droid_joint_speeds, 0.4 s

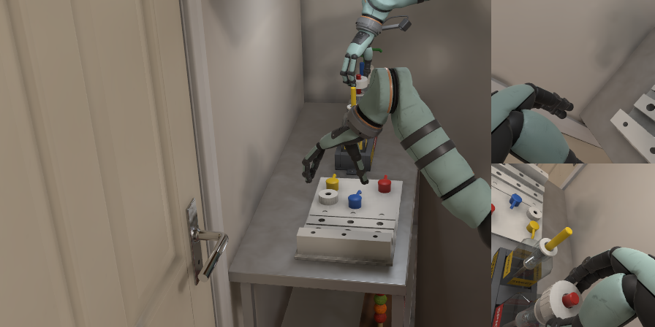R joints 78 56 -81 63 143 -62 -38, 596 -234 181, 0 0 -100, 44 90 0, 36, tips 13 15 105, 20 64 106, 5 63 105. L joints 27 27 2 115 66 -127 64, 490 292 191, 0 1 -100, -100 -9 0, 81, tips 13 10 103, 18 -89 104, 3 -89 105. Torso joints 339. Base. Camera 121 1466 828, 38 -81 -44, -92 -39 -7

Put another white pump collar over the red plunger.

[-0.11, -0.06, 0.03, -0.06, -0.05, 0.07, -0.09, 0.74, 0.000, 0.000, 0.000, 0.000, 0.000, 0.000, 0.000, 0.000, 0.000, 0.00, 0.00, 0.00, 0.00, 0.00, 0.00, 0.00, 0.00, 0.000, 0.000, 0.000, 0.000, 0.000, 0.000, 0.000, 0.000, 0.000, 0.000, 0.000, 0.000, 0.000]
